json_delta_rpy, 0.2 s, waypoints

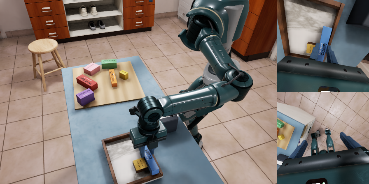R 404 -104 1165, 0 0 -100, 0 -100 0, 110. L 50 693 909, 0 0 -100, -66 -75 0, 25. Base. Camera -123 1100 1560, 35 -67 -65, -88 -47 1

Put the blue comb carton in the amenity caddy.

{"right": {"position": {"x": -0.1, "y": 1.5, "z": 0.5}, "rotation": {"roll": -0.1, "pitch": 0.0, "yaw": 0.0}}, "left": {"position": {"x": -1.4, "y": 0.5, "z": 12.0}, "rotation": {"roll": -0.4, "pitch": -0.2, "yaw": 0.0}, "grip": 0.16}, "base": {"forward": 0.0, "left": 0.1, "turn_left": 0.0}}
